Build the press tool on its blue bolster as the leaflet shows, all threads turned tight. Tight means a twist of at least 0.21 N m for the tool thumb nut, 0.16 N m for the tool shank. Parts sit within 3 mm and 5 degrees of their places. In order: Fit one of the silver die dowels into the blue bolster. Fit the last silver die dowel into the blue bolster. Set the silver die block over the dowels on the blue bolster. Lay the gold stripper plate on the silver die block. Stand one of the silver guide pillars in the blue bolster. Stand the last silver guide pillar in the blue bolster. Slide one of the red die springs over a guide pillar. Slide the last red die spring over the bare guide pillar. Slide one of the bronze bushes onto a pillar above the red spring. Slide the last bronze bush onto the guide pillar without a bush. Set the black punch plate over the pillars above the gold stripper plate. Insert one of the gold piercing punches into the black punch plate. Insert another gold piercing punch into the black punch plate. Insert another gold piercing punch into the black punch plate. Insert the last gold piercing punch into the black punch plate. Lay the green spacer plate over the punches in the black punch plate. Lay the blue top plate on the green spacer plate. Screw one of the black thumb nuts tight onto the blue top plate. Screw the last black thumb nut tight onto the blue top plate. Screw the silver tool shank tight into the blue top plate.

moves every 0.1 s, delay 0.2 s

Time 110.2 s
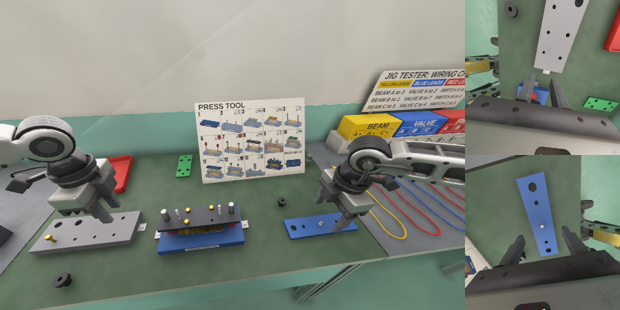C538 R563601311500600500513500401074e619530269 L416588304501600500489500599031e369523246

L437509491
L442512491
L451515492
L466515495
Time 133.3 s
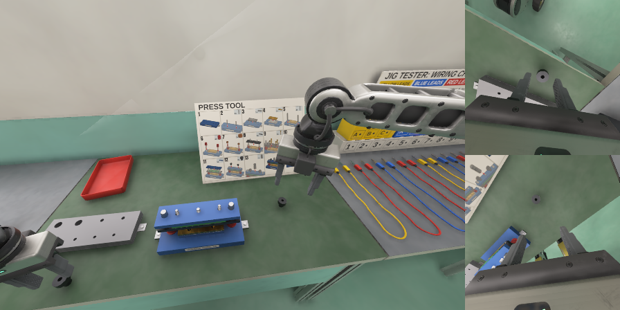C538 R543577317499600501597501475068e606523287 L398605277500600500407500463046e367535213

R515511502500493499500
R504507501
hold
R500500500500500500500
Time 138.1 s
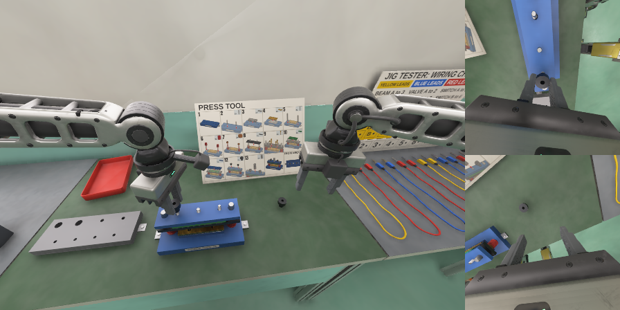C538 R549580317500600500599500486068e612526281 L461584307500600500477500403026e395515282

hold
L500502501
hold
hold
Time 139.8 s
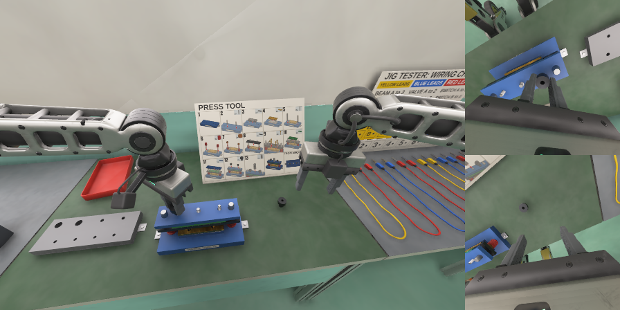C538 R549580318500600500599500486068e611526281 L461585307500600500428500569025e394519283

L499501501500558500500
L499501501500557500500
L499501501501557500500
L499501501501557500500e500502500
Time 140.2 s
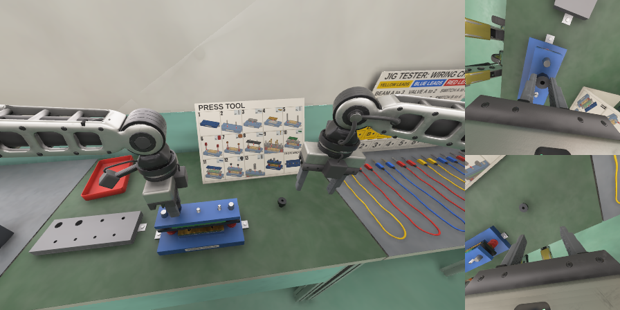C538 R549580318500600500599500486068e611526281 L461586307500600500503500600025e394520283

L499501501501557500500
L499501501501557500500
L499501501501557500500e501500500
L499501501500557500500
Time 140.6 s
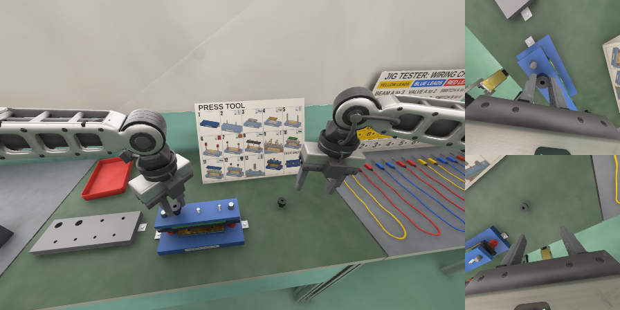C538 R549580317500600500599500486068e611526281 L461586307500600500582500557025e394521283

R500500500 L499501501501557500500
L499501501501557500500
L500501501500557500500e499502500
L500501501500557500500
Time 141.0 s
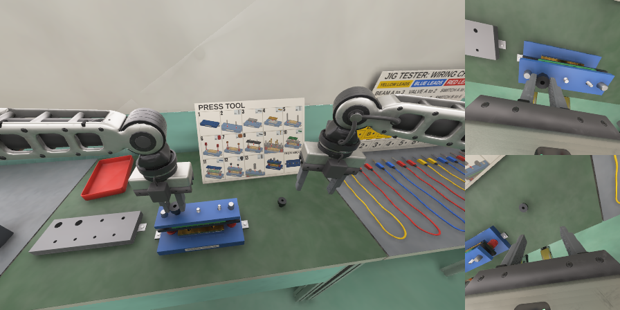C538 R549580317500600500599500486068e611526281 L461586307500600500599500487025e394522283

L500501501501554500500
L499501501501534500500
L500501501500513500500
hold
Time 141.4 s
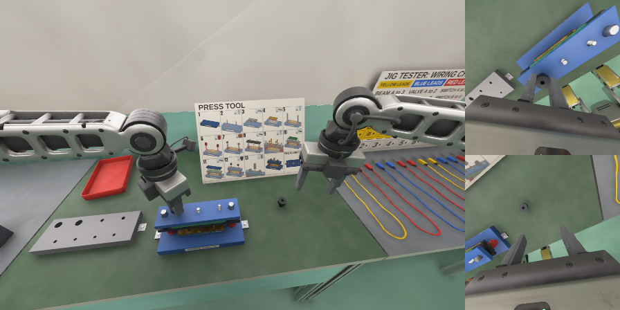C538 R549580317500600500599500486068e612526281 L461586307500600500561500421025e394523283

hold
L500501501500499500510
hold
hold
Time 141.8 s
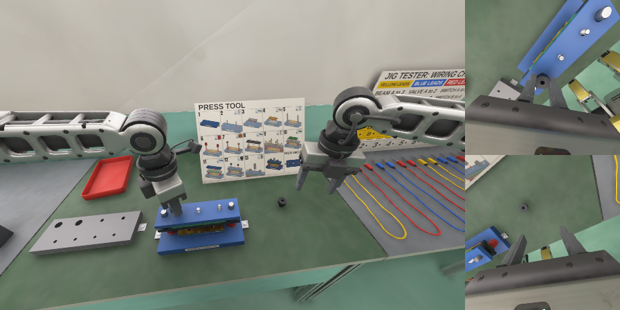C538 R549580317500600500599500486068e612526281 L461586307500600500557500418034e394523283

hold
L500500499501496500500
L499500500501477500500e499497499
L499500500500456500500
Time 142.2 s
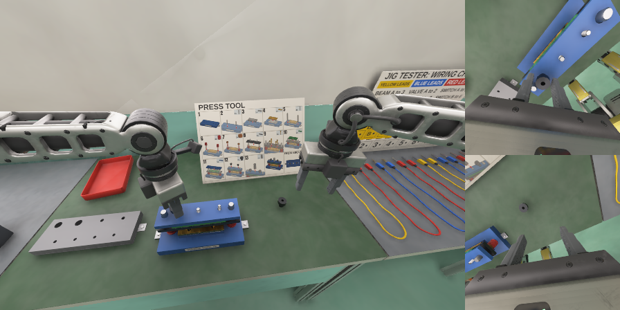C538 R549580317500600500599500486068e612526281 L461586307500600500558500419035e394523283

L500500500500446500500e501495500
L500500500500444500500
L500499500500443500500
L500500500500443499500e501499500
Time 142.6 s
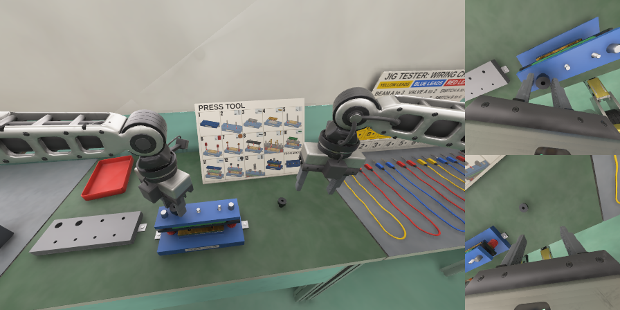C538 R549580317500600500599500486068e612526281 L461586307500600500595500468035e394521283

L500500500500444500500
L500500500500444500500
L500500500500443500500e501496500
L500500500500443500500
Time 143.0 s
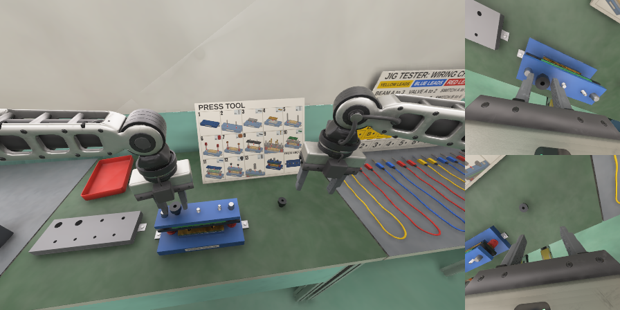C538 R549580317500600500599500486068e612526281 L461586307500600500587500549035e394521283

L500500500500444500500
L500500500500444500500e501497500
L500500500500444500500
L501500500500443500500
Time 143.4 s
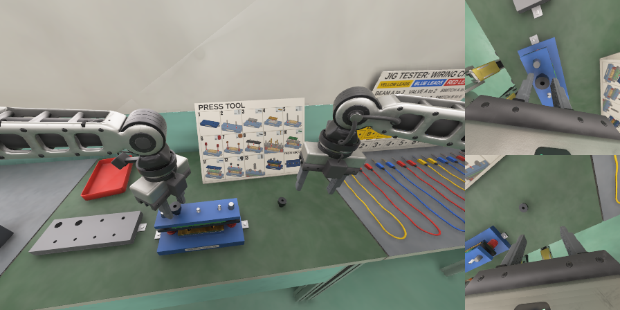C538 R549580317500600500599500486068e612526281 L461586307500600500513500599035e394520283

L500500500500443500500e500498500
L500500500500444500500
L500500500500444500500e501495500
L500500500500443500500
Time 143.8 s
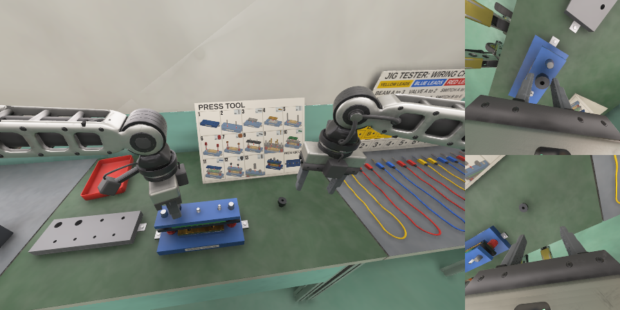C538 R549580317500600500599500486068e612526281 L461586307500600500443500582035e394519283

L500500500500443500500
L500500500500444499500e500496499
L500500500500444499500
L500500500500444500500
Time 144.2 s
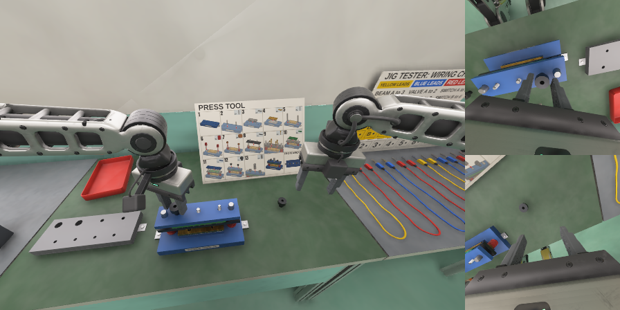C538 R549580317500600500599500486068e612526281 L461586307500600500401500514035e394517283

L500500500500443500500e502495500
L500500500500443500500
L500500500500444500500
L500500500500448500500
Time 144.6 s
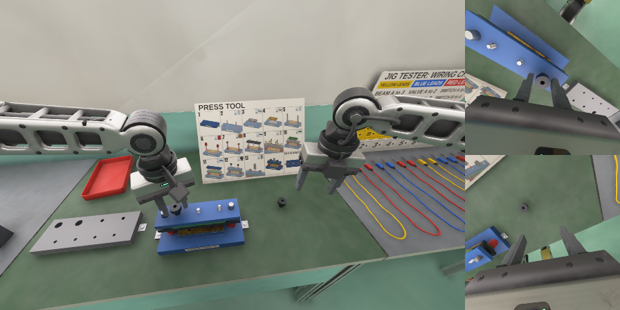C538 R549580317500600500599500486068e612526281 L461586307500600500423500436035e395516283

L500500500500467500500
L500500500500487500500
hold
hold
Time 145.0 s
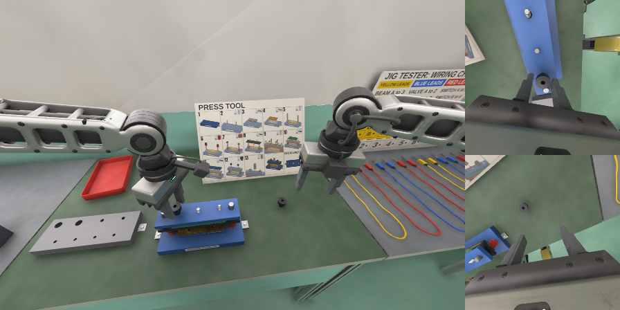C538 R549580317500600500599500486068e612526281 L461586307500600500473500404035e395515283

L500500500500501500483
hold
hold
hold
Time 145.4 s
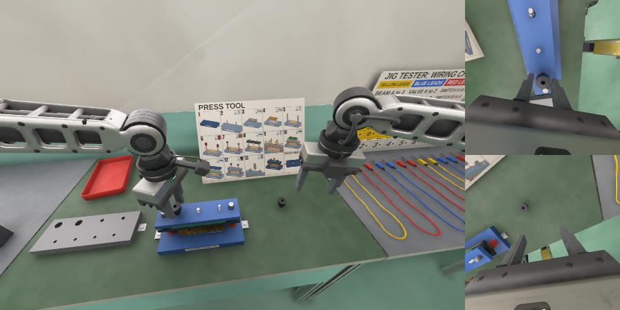C538 R549580317500600500599500486068e612526281 L461586307500600500473500404026e395515283

L500500500500504500492
L500500500500523500500e500500500
L500500500500544500500
L500500500500554500500e499503500
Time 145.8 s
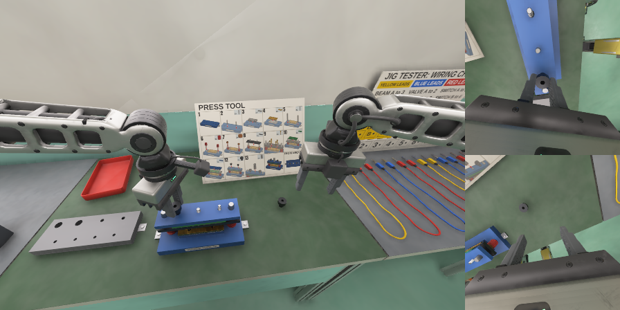C538 R549580317500600500599500486068e612526281 L461586307500600500468500405026e395516283

L500500500500556500500
L500500500500557500500e500502500
L500500500500557500500
L500500500500557500500
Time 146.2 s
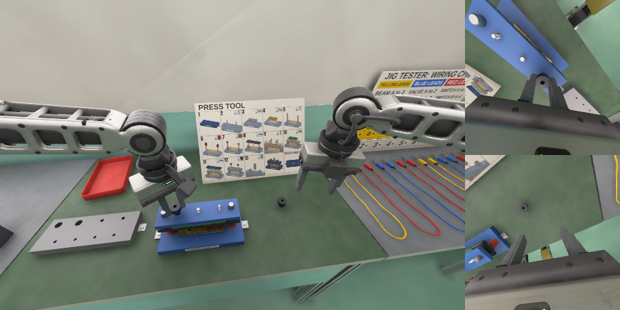C538 R549580317500600500599500486068e612526281 L461586307500600500406500466026e395517283

L500500500500557500500e499502500
L499500500500557500500
L499500500500557500500
L499500500500557500500e500502500
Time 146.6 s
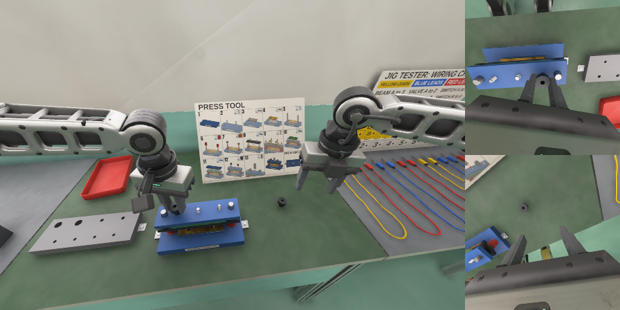C538 R549580317500600500599500486068e611526281 L461586307500600500407500537026e394518283

L499500500500557500500
L499500500500557500500
L499500500500557500500
L499499500500557500500e500500500
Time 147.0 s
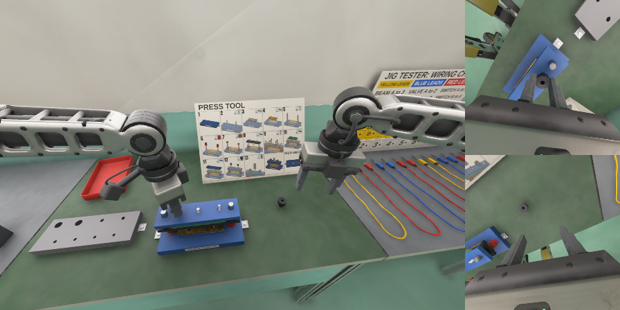C538 R549580317500600500599500486068e611526281 L461586307500600500466500594026e394520283

L498499501500557500500
L499499501501556500500
L499499501501556500500e499500499
L499499501501557500500
